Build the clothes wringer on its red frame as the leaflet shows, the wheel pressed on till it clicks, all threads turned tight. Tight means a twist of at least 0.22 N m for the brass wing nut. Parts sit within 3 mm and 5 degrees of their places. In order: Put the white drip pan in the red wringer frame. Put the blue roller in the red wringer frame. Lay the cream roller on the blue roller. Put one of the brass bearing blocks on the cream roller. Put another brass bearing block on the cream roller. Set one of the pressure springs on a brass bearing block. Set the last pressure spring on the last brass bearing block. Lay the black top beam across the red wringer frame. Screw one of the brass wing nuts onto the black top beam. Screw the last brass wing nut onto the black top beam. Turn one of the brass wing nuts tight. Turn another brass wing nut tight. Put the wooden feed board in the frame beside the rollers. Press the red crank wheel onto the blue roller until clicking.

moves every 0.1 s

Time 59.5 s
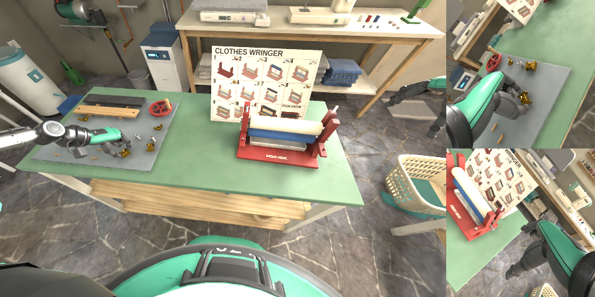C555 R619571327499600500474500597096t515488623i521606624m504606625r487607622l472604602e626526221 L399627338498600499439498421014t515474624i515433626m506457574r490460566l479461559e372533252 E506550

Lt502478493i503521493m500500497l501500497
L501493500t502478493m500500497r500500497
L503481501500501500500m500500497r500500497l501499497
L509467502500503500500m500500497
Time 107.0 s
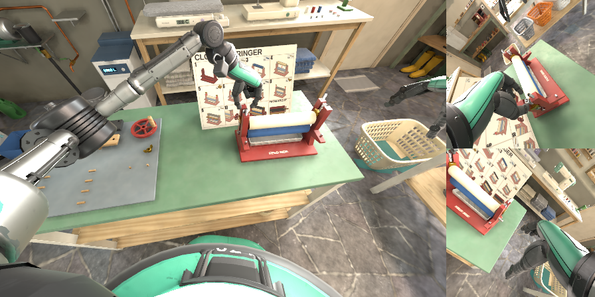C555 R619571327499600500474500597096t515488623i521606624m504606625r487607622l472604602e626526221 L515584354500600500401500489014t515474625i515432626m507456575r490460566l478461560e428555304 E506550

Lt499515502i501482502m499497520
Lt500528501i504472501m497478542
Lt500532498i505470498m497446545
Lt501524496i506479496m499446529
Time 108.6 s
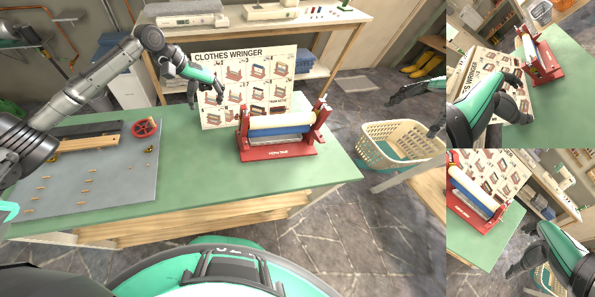C555 R619571327499600500474500597096t515488623i521606624m504606625r487607622l472604602e627526221 L480585357500600500407500463075t515499625i524410626m506408626r490460566l478461560e403555293 E506550

L436514506500482501500i500501500m500502500r500499500l501500500
L436514506500482501500m500502500r500499500
L437515506499481501500t500498499i500499500r500500501
L437515506499480500500
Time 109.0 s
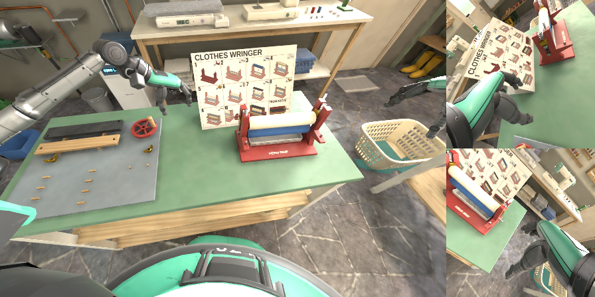C555 R619571327499600500474500597096t515488623i521606624m504606625r487607622l472604602e627526221 L454590360499600499420499440071t515497625i524411626m506411625r490460566l479461560e389553280 E506550

L437515506500479500500t500498500
L437515506500479500500t500497500i500502500m500502500r500500499
L437516506500479501500t500499500i500499500m501500500e480481474
L437517506500478501500i500499500m500499500e484482478
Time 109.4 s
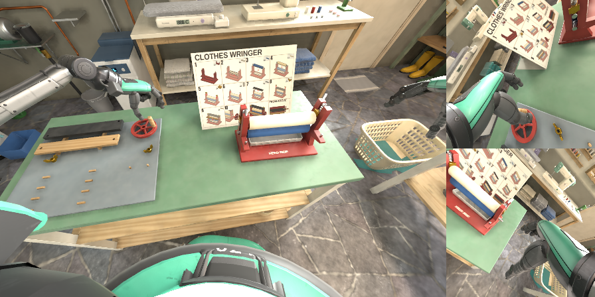C555 R619571327499600500474500597096t515488623i521606624m504606625r487607622l472604602e627525221 L428597362499600499441499420068t515495624i524411626m506412625r490460566l479461560e380547269 E506550

L437516506500478501500i500499500m500499500
L438516506500479500500
L438516506500480500500
L438517506500480500500
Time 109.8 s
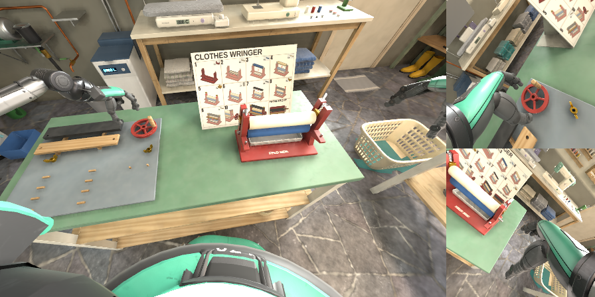C555 R619571327499600500474500597096t515488623i521606624m504606625r487607622l472604602e627526221 L403603364500600499466499406069t515495624i524411626m506411625r490460566l479461560e375542262 E506550

L437516506500480501500
L437516506500481501500
L437516506500482501500
L437516506501483500500
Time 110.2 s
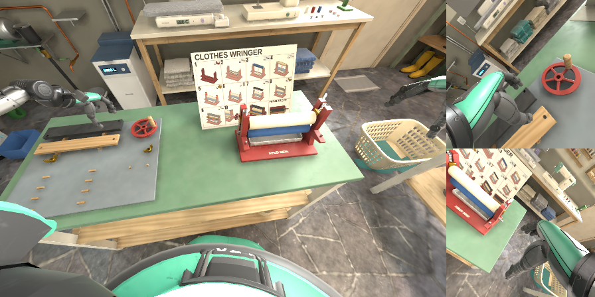C555 R619571327499600500474500597096t515488623i521606624m504606625r487607622l472604602e626526221 L378609366499600499492499400069t515495624i524411626m506411625r490460566l479461560e375542261 E506550

L437516506501484501500
L438516506500486501500
L444515505500488501500
L451513505500491501500
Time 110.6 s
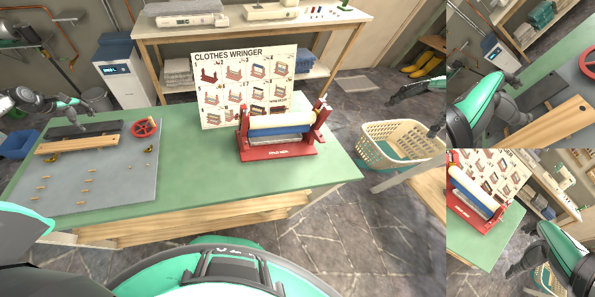C555 R619571327499600500474500597096t515488623i521606624m504606625r487607622l472604602e627526221 L354616368499600499511499401069t515495624i524411626m506411625r490460566l479461560e378548265 E506550

L463510504500494501500
L475507503500496501500
L488503502
hold
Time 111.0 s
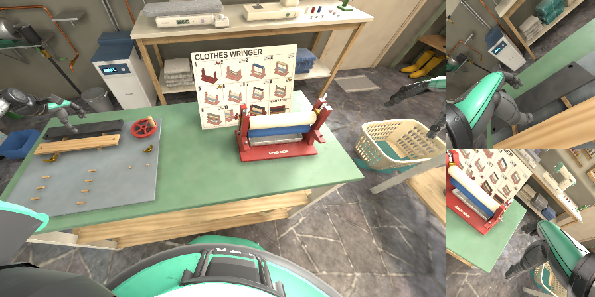C555 R619571327499600500474500597096t515488623i521606624m504606625r487607622l472604602e627526221 L344618369499600499516499401069t515495624i524411626m506411625r490460566l479461560e382551272 E506550

hold
hold
L500500500
L500501500
L500506499
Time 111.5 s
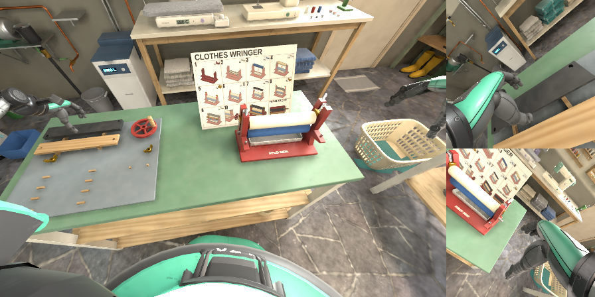C555 R619571327499600500474500597096t515488623i521606624m504606625r487607622l472604602e627526221 L345618369498600499516499401069t515495624i524411626m506411625r490460566l479461560e382551272 E506550

L500512499501500499500
L500517499
L500518500
L500516500
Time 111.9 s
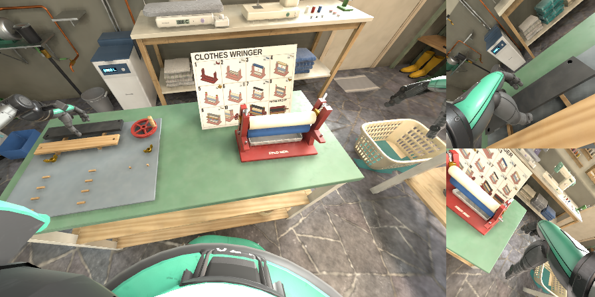C555 R619571327499600500474500597096t515488623i521606624m504606625r487607622l472604602e627526221 L345624368499600499516500401069t515495624i524411626m506411625r490460566l479461560e384554273 E506550

L500513500t500497500i500502500m500503500
L500508500t500495500i500504500m500505500
L500504500t500495500i500504500m500505500
Lt500495500i500504500m500505500
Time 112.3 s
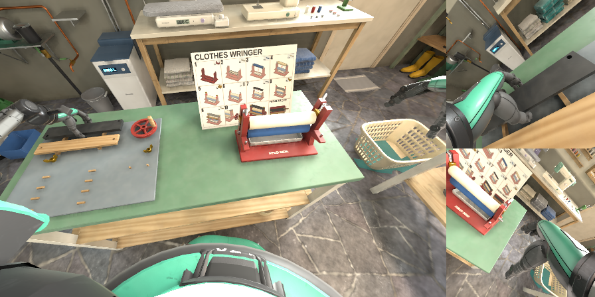C555 R619571327499600500474500597096t515488623i521606624m504606625r487607622l472604602e626526221 L345628368499600500516500401062t515491624i524414626m506415625r490460566l479461560e386556275 E506550

L500500500t500495500i500504500m500505500
Li500505500m500505500
Lt500501500i500505500m500505500
Li500505500m500500499
Lt500491500i500503500m500504499
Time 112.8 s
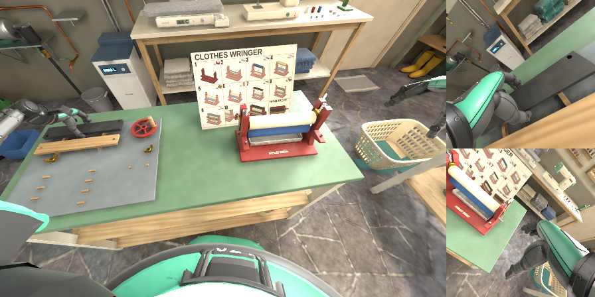C555 R619571327499600500474500597096t515488623i521606624m504606625r487607622l472604602e627526221 L345628369499600500516500401056t515491624i524420626m506419625r490460566l479461560e387556275 E506550

Lt502473496i499510499m500511497r500500498l500500498
Lt503458489i498518497m500519495r500500497l500500497
Lt504456487i498521496m499521494
Lt504456486i498524495m499524493r500500497l501500497
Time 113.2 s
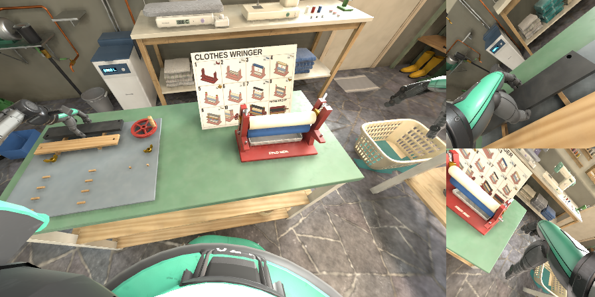C555 R619571327499600500474500597096t515488623i521606624m504606625r487607622l472604602e626526221 L345628368499600499515500401051t515486624i523420626m506420625r490460563l479461557e386556275 E506550

Lr500500497
L500493500l501499498
L500481500t504456485r500500497l500500498e490488492
L504467500
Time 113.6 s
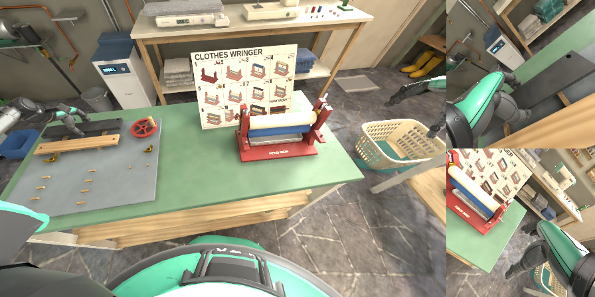C555 R619571327499600500474500597096t515488623i521606624m504606625r487607622l472604602e627526221 L345624368499600499515499401051t516486625i523420626m506420625r490460560l479461554e385555273 E506550

L512457499r500499497l500500498
L528455498
L543458497
L555464497r499499499l500499499
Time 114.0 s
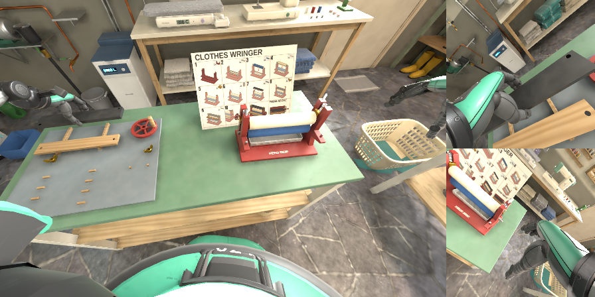C555 R619571327499600500474500597096t515488623i521606624m504606625r487607622l472604602e627526221 L357609368499600500516500401051t516486624i523420626m506420625r491459557l479461552e377545264 E506550

L560470496
L562474497
L563476496t503456485r500499499l500499499
L563478496500501500500
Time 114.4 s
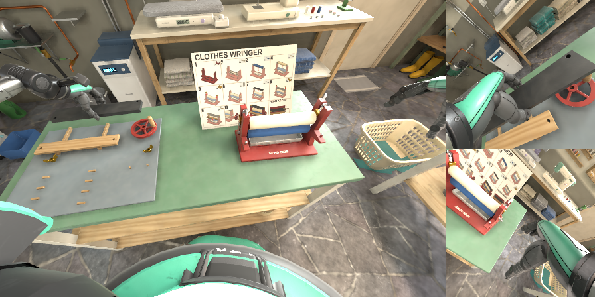C555 R619571327499600500474500597096t515488623i521606624m504606625r487607622l472604602e627526221 L382599367499600500516500401051t515486624i523420626m506420625r490458557l478459551e374539260 E506550

L563479496
L564480497
L564481497499501499500
L564482496
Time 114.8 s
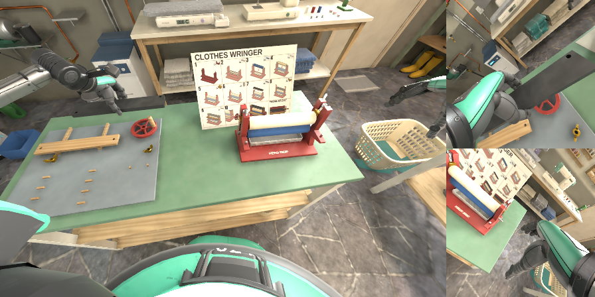C555 R619571327499600500474500597096t515488623i521606624m504606625r487607622l472604602e627526221 L407592366499600500515500401051t515486624i523420626m506420625r490458556l478459551e376541263 E506550

L564483496e512513522
L564484495
L564484496
L565485496500501500500
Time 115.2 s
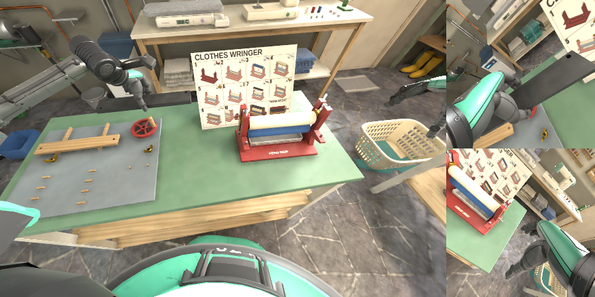C555 R619571327499600500474500597096t515488623i521606624m504606625r487607622l472604602e627526221 L433587364499600500515500401051t515486624i523420626m506420625r490458556l478459551e382548273 E506550

L565485496
L565486495
L564486496500501499500
L565486496e539508534
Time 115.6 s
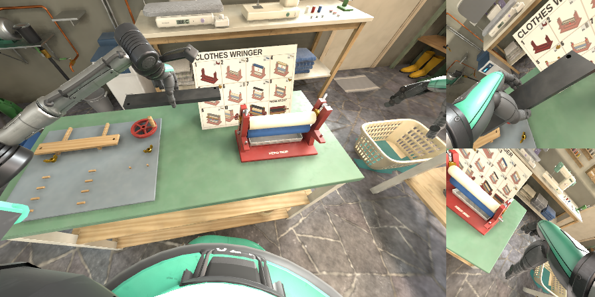C555 R619571327499600500474500597096t515488623i521606624m504606625r487607622l472604602e627526221 L459582363500600500514500401051t515486624i523420626m506420625r490458556l478459551e395554286 E506550

L565486496e543504533
L565487496e546502532
L565487495500501500500e549500529
L565488495e552498525
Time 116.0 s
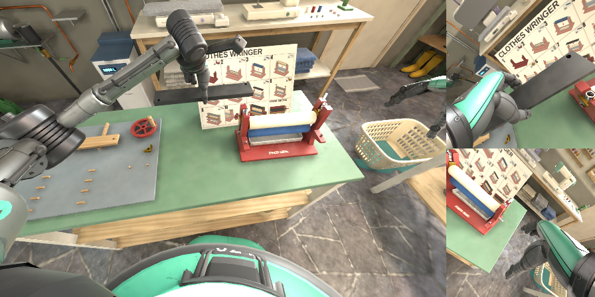C555 R619571327499600500474500597096t515488623i521606624m504606625r487607622l472604602e626526221 L485577362500600500513500401051t515486624i523420626m506420625r490458556l478459551e413555299 E506550

L565487496e554495522
L565488495e555492518
L565489495e556491514
L565488495501501499500e554481511
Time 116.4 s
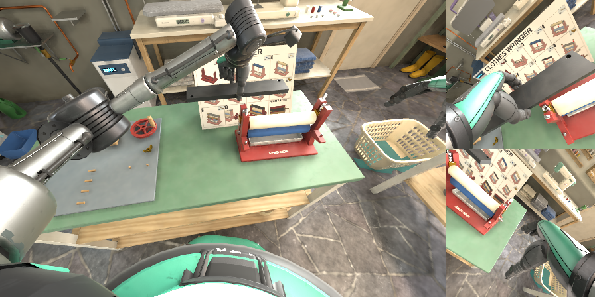C555 R619571327499600500474500597096t515488623i521606624m504606625r487607622l472604602e626526221 L511574360500600500513500401051t515486624i523420626m506420625r490458556l478459551e436553306 E506550

L565490496e553477508
L564492496e555478503
L564495495500501500500e558478497
L559498495e551473494
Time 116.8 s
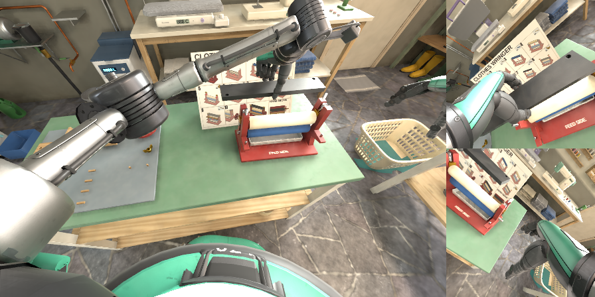C555 R619571327499600500474500597096t515488623i521606624m504606625r487607622l472604602e626526221 L537572359500600500511500401051t515486624i523420626m506420625r490458556l478459551e458544308 E506550

L550502496e542471492
L534509498e528479493
L518513499e514488496
L505512500t502456485i499523495m500523493r500499499l500499500e503495500
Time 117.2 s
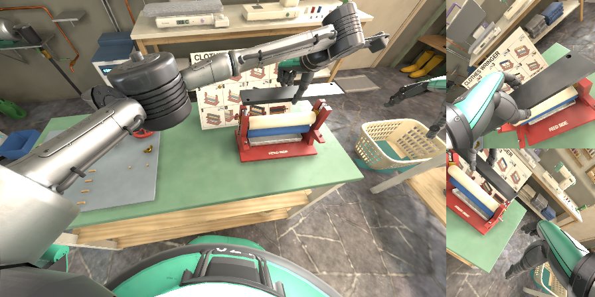C555 R619571327499600500474500597096t515488623i521606624m504606625r487607622l472604602e626526221 L550576358500600500511500401051t515486624i523420626m506420625r490458556l478459551e471536305 E506550

L500505501e499498501
Le499498501
hold
hold
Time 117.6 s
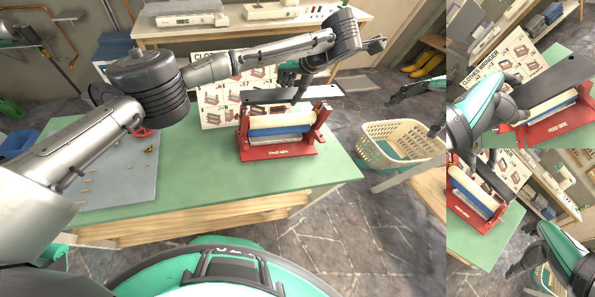C555 R619571327499600500474500597096t515488623i521606624m504606625r487607622l472604602e626526221 L550577358500600500511500401051t513486624i524420625m507420625r490457556l478458551e471535305 E506550

L500500498500498500500
L500502497500496501500e506496498
L500504497500496501500t506456485e505495498
L499504499e503496500
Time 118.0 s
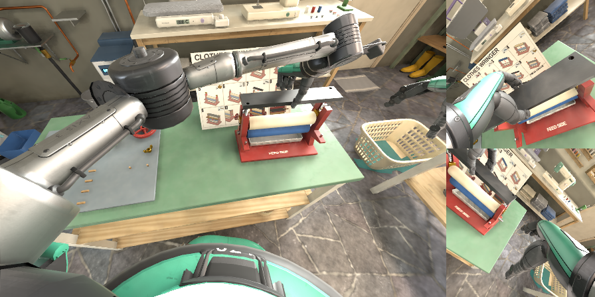C555 R619571327499600500475500597096t515488623i521606624m504606625r487607622l472604602e626526221 L550579358499600500515500401051t513486624i524420625m507420625r490457556l478458551e473534305 E506550

L499505500e500499500
L499505500
L500505499
L499505499
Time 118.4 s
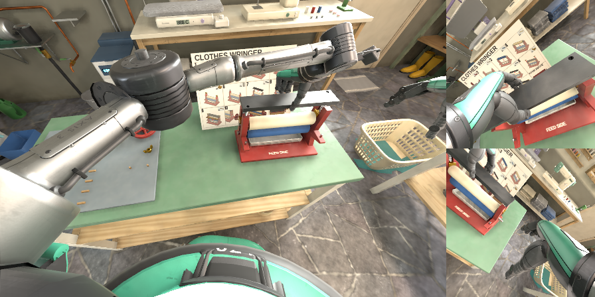C555 R619571327499600500474500597096t515488623i521606624m504606625r487607622l472604602e626526221 L550582358499600500515500401051t514487624i524420625m507420625r490457556l478458551e473535305 E506550

L500503499
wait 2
Lt506456485
hold
L499495500
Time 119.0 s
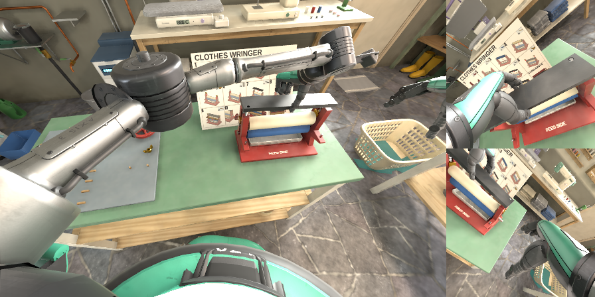C555 R619571327499600500474500597096t515488623i521606624m504606625r487607622l472604602e626526221 L550583358499600500515500401051t515487624i524420625m507420625r490457556l478458551e473535305 E506550

L499490500
L499486500
L500485499e500490501
L500488499e501490501
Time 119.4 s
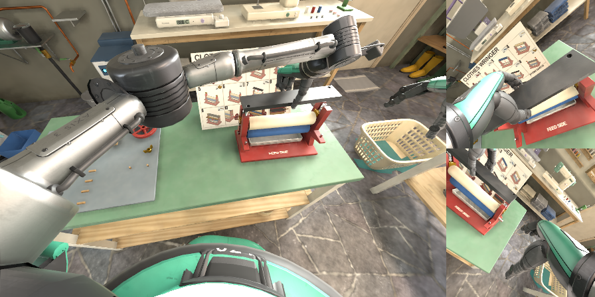C555 R619571327499600500474500597096t515488623i521606624m504606625r487607622l472604602e626526221 L550579358499600500515500401051t516487624i524420625m507420625r490457556l478458551e472533305 E506550

L500492499e502493501
hold
hold
hold
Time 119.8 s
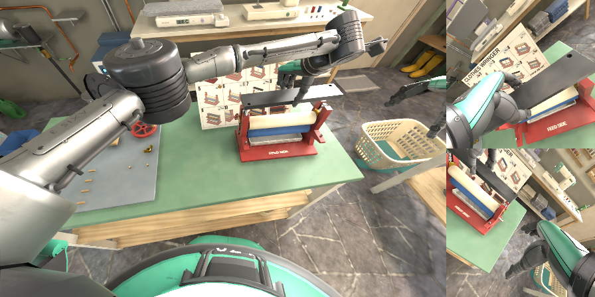C555 R619571327499600500474500597096t515488623i521606624m504606625r487607622l472604602e626526221 L550578358499600500516500401051t516487624i524420625m507420625r490457556l478458551e473531305 E506550

L499498500500503500500
L498499501501504501500
L498502501501503501500
L499504500500502500500
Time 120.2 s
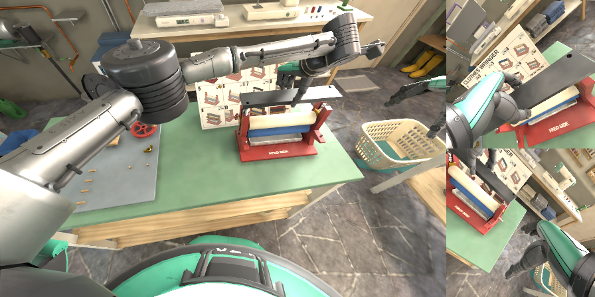C555 R619571327499600500474500597096t515488623i521606624m504606625r487607622l472604602e626526221 L549579358498600501512501401051t516487624i524420625m507420625r490457556l478458551e471532305 E506550

L500506499
L500505499
L500505499
L499504499
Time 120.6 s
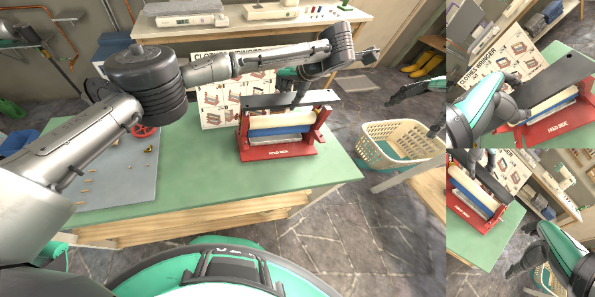C555 R619571327499600500474500597096t515488623i521606624m504606625r487607622l472604602e626526221 L549582358499600501511501401051t516487624i524420625m507420625r490457556l478458551e471533305 E506550

L499503499
hold
L500498500
hold
hold
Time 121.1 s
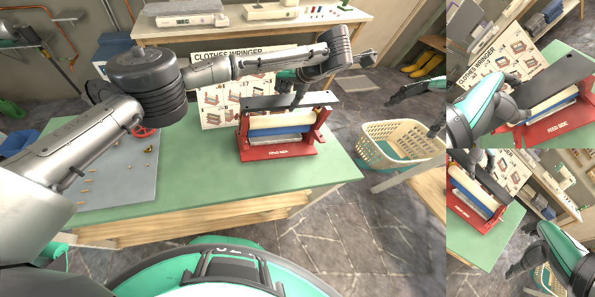C555 R619571327499600500474500597096t515488623i521606624m504606625r487607622l472604602e626526221 L549583358499600501511501401051t516487624i524420625m507420625r490457556l478458551e471534305 E506550

L500502499
L500506499
L500509499
L500508500500499500500t504465491i498518497m499517496
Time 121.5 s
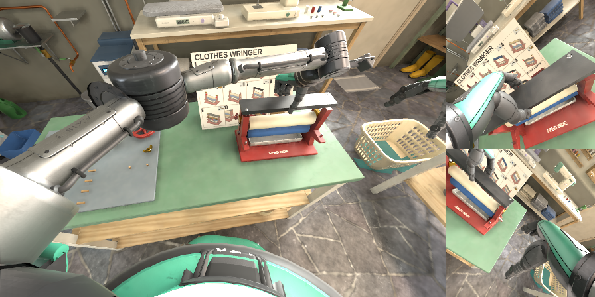C555 R619571327499600500474500597096t515488623i521606624m504606625r487607622l472604602e626526221 L549585358499600501511501401051t516487624i524420625m507420625r490457556l478458551e471535305 E506550

L500506499t501488499i499506500m499506499
L500502499t500501500i500499500m500499500
Lt500501500i500499500m500499500
Lt500501500i500498500m500498500
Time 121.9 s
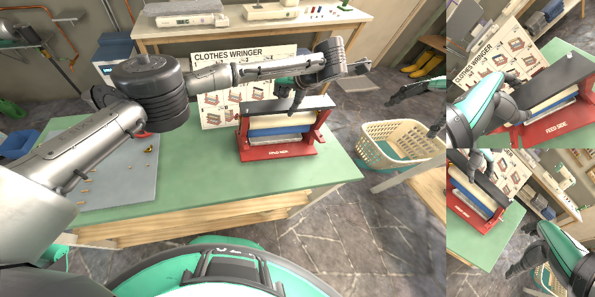C555 R619571327499600500474500597096t515488623i521606624m504606625r487607622l472604602e626526221 L550587358499600501512501401056t516489625i524418626m507418626r490457556l478458551e472536305 E506550

Lt500501500i500498500m500498500
Lt500505500i500495500m500495500r500501501l500501501
Lt500509500i500491500m500491500r500501502l500500503
Lt499506500i500494500m500493500r500502506l500501504
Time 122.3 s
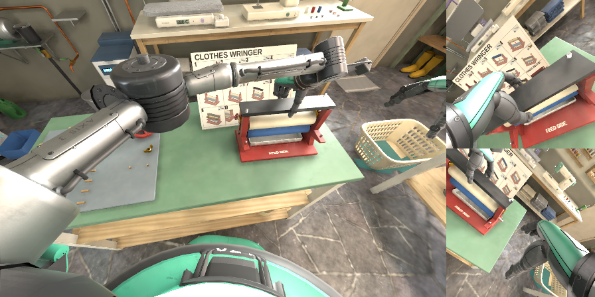C555 R619571327499600500474500597096t515488623i521606624m504606625r487607622l472604602e626526221 L550587358499600500512501401069t516496625i524411626m507411626r490458557l478458553e472536305 E506550

Lt499502500i499498500m500498500r500501504l501502506
L500496500i499502500r500503504
L500489500t500498500r500502503l500501502
L500484500r500501503l500500502
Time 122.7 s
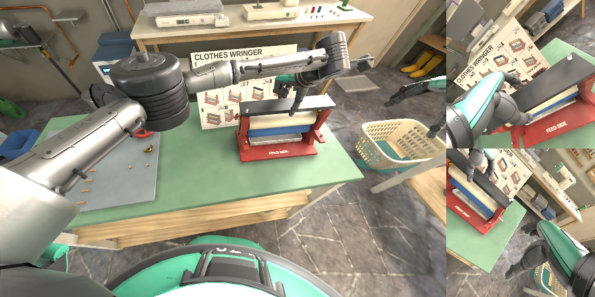C555 R619571327499600500474500597096t515488623i521606624m504606625r487607622l472604602e626526221 L550584358499600500512501401069t515495625i523412626m507411626r490461563l478460557e472536305 E506550

L499484500r500500502
L499488500r500500502
Lr500500502
Lr500499501
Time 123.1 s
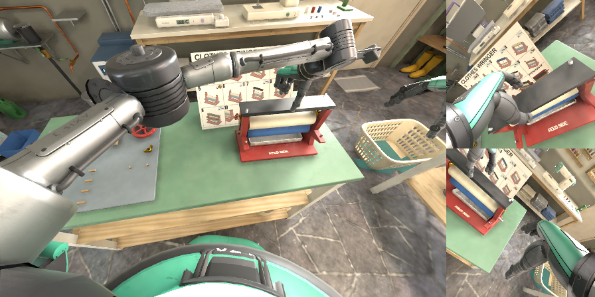C555 R619571327499600500474500597096t515488623i521606624m504606625r487607622l472604602e626526221 L550581358499600500512501401068t515495625i523412626m507411626r490461565l478460559e472534305 E506550

Lr500499501l501501501
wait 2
Lt500502500i499497500m499506498
Lt500507500i497491500m498523490
Lt500513500i494486499m499541469
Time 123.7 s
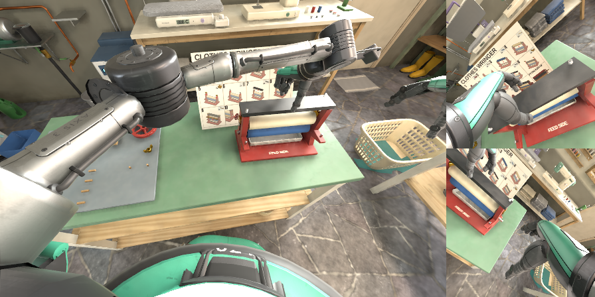C555 R619571327499600500474500597096t515488623i521606624m504606625r487607622l472604602e626526221 L550581358499600500512501401068t515499625i522405626m505427619r490460566l479461560e472534305 E506550

Lt500515499i493486498m500535459
Lm502521461
hold
hold
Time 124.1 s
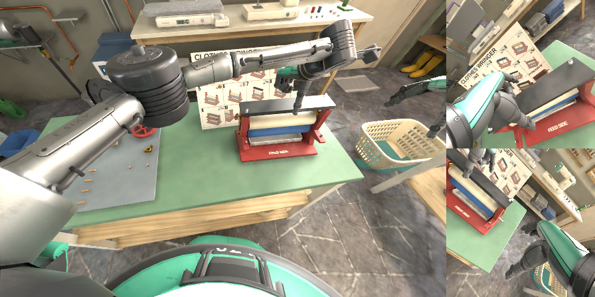C555 R619571327499600500474500597096t515488623i521606624m504606625r487607622l472604602e626526221 L550581358499600500512501401071t515511623i515394624m506456576r490460566l479461560e472534305 E506550

Lt500501500
L498499500t500493501i500503501m500500499
L490494499t500487502i500508502e488495505
L479490498500499500500t500487501i500513501e477493509
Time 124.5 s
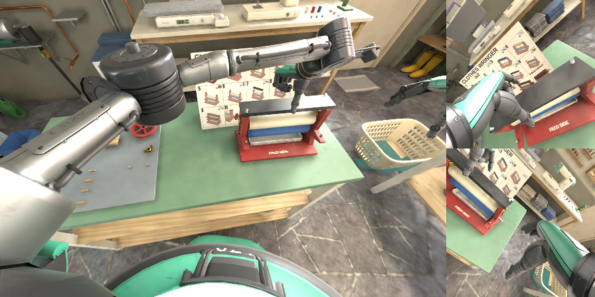C555 R619571327499600500474500597096t515488623i521606624m504606625r487607622l472604602e626525221 L547579358499600501512501401060t515504624i515400625m506457574r490460566l479461560e470533306 E506550

L461492496500497500500t500490501i500514501
L447497494500496500500t500495500i500511500
L438503493500496500500i500512500
L436505493499496500500t500499498i500511500e437505504
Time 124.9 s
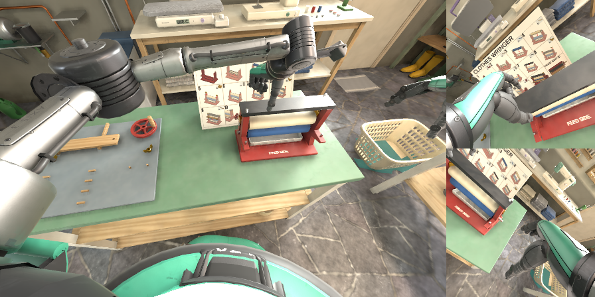C555 R619571327499600500474500597096t515488623i521606624m504606625r487607622l472604602e627526221 L527579356499600502516502401044t515496625i516417626m506457574r490460566l479461560e451534311 E506550

L435508493499496500500t500493499i500511500e438504499
L435510492499495500500t500490500i500512500e440504494
L436511492499495501500t500489500i500512500e442506490
L436511493499494501500t500490500i500505500e444505485
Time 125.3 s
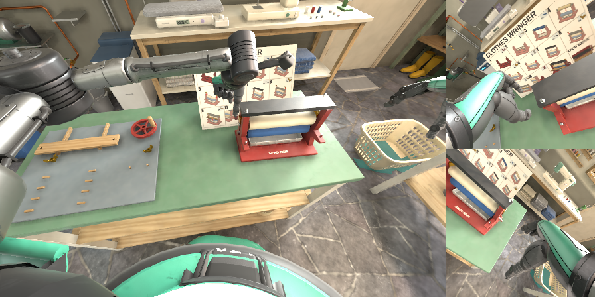C555 R619571327499600500474500597096t515488623i521606624m504606625r487607622l472604602e626525221 L501582352500600501523501403027t515486625i516431626m506457574r490460566l479461560e426535309 E506550

L436512493499494500500t500490500i500505500e446503481
L436512493499494500500t500490500
L436513492499494501500t500498499i500506499
L436512493499493501500t501484496i502518495m500500498r500499498l500499498
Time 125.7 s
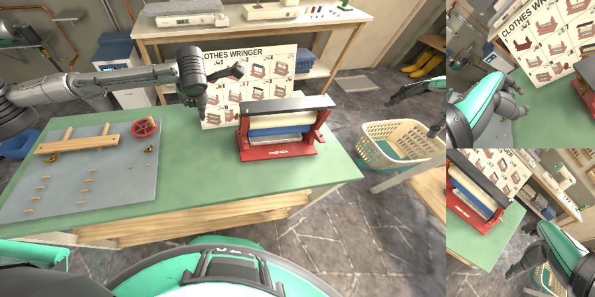C555 R619571327499600500474500597096t515488623i521606624m504606625r487607622l472604602e627526221 L476587349499600501531501405015t515477624i516436625m506457574r490460566l479461560e405537300 E506550

L437513493499493500500t500496500i500499500m500499500r499500500l500499500
L437513493500493500500t501490498i501507498m500500499r500500499l500500499e457497461
L437513492500494500500t499504502i498490502m500500501r500500501l500501501e460494458
L437513492500493501500e464493457
